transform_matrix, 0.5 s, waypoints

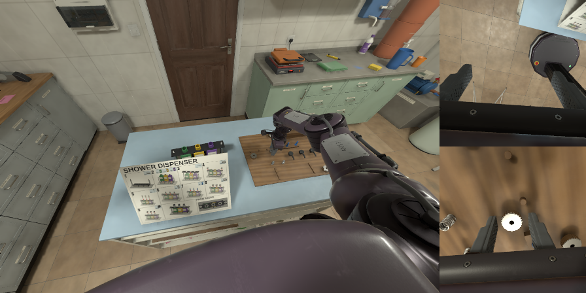R 541 -492 27, 0 0 -100, 93 -37 0, 42. L 326 484 457, 0 0 -100, 0 -100 0, 110. Base. Head -17 52. Camera 128 -22 752, 59 -18 -79, -30 -95 0
right matrix: 0.370 0.929 -0.005 0.541 0.929 -0.370 -0.004 -0.492 -0.005 -0.003 -1.000 0.027; gripper: 0.042
left matrix: 1.000 0.000 -0.002 0.326 0.000 -1.000 -0.001 0.484 -0.002 0.001 -1.000 0.457; gripper: 0.110
base: 0.000 0.000 0.000
head: -0.304 0.906

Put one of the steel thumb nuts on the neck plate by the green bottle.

right matrix: 0.377 0.926 -0.004 0.541 0.926 -0.377 -0.005 -0.492 -0.006 -0.002 -1.000 0.022; gripper: 0.002
head: -0.301 0.906
